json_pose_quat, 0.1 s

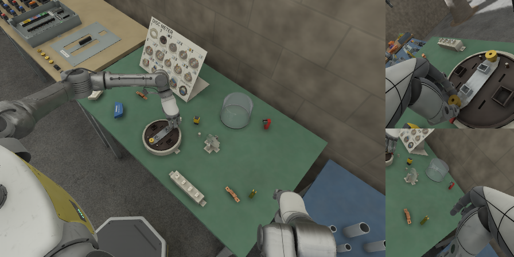R 525 -439 312, 0 0 -100, 87 50 0, 54, tips 11 2 134, 16 99 135, 7 47 80, -11 43 71. L 633 148 65, -1 -6 -100, 37 93 -6, 13, tips 16 -36 134, 25 -67 136, 6 -62 135, -11 -58 131. Base. Camera 229 -372 1044, 39 36 -84, 68 -73 1
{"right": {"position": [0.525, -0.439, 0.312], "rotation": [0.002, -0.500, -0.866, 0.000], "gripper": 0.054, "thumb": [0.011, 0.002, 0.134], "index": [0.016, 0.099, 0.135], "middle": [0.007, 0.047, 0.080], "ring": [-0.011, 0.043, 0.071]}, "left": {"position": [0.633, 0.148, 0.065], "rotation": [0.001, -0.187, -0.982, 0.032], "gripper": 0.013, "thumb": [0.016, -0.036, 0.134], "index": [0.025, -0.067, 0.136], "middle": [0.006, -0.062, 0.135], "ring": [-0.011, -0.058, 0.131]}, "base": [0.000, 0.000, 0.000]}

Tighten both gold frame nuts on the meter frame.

{"right": {"gripper": 0.055, "ring": [-0.011, 0.043, 0.070]}, "left": {"position": [0.633, 0.148, 0.064], "rotation": [0.010, -0.330, -0.943, 0.028], "gripper": 0.000, "thumb": [0.018, -0.057, 0.126], "index": [0.022, -0.049, 0.129], "middle": [0.006, -0.058, 0.133], "ring": [-0.011, -0.059, 0.131]}}
